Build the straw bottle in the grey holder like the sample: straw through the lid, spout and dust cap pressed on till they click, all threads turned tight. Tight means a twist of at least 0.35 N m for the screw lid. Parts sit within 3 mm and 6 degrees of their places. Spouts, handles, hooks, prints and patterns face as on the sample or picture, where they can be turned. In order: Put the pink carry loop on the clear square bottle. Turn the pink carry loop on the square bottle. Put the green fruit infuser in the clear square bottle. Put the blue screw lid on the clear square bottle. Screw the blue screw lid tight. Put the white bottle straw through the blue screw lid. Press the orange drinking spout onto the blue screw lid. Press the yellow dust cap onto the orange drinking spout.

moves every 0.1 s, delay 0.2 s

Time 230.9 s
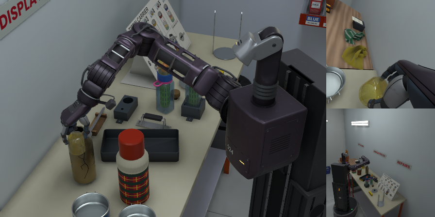C537 R439725526499600499412499453028t512512605i513568605m505538552r492534548l482535543e485688602

R538480521e523494523
R532491518e518502520
R520498510
hold
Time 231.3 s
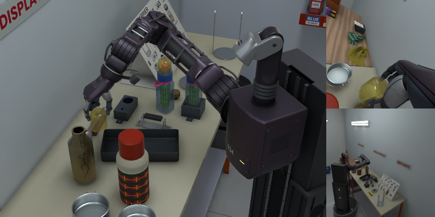C537 R455714535499600499412499453028t512512605i513568605m505538552r492534548l482535543e494685611

hold
hold
hold
hold
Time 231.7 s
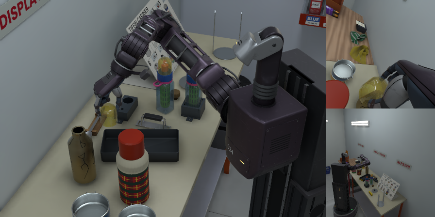C537 R458714537500600500412499453028t512512605i513568605m505538552r492534548l482535543e495686612

B500500499
B500500489
B500500471
R501499500 B500500455
B500500449
